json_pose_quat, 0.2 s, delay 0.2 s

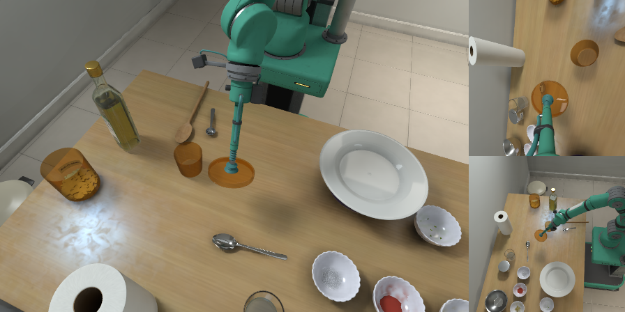R 614 36 155, 53 11 -84, -78 -32 -54, 0. Camera 922 152 698, -53 -19 -83, -37 93 2
{"arm": {"position": [0.614, 0.036, 0.155], "rotation": [0.204, -0.790, 0.544, -0.196], "gripper": 0.000}}

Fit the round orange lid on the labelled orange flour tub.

{"arm": {"position": [0.640, -0.054, 0.166], "rotation": [0.191, -0.771, 0.574, -0.197]}}
